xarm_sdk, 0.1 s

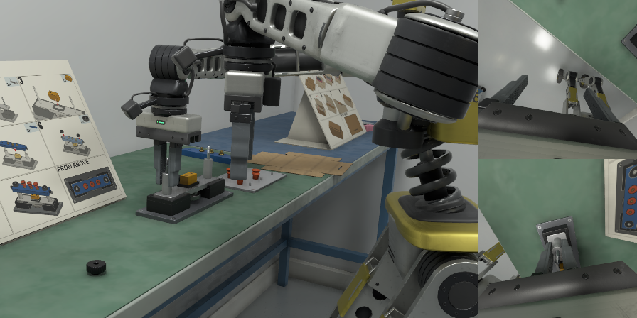R 451 59 69, 0 0 -100, 92 -39 0, 17. L 301 292 166, 0 0 -100, 0 -100 0, 110. Base. Camera 255 1020 331, 7 -97 -22, -100 -8 5
right.set_servo_cartesian([450.8, 59.3, 69.3, 179.9, -0.1, 66.8])
right.set_gripper_position(130)
left.set_servo_cartesian([300.6, 292.2, 166.5, 180.0, 0.0, 0.0])
left.set_gripper_position(850)
base.move(0.0, 0.0, 0.0)

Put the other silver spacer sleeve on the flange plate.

right.set_servo_cartesian([450.7, 59.3, 68.3, 179.9, 0.0, 66.8])
right.set_gripper_position(246)
left.set_servo_cartesian([300.8, 292.3, 166.4, 180.0, 0.1, 0.0])
base.move(-0.1, 0.0, 0.0)
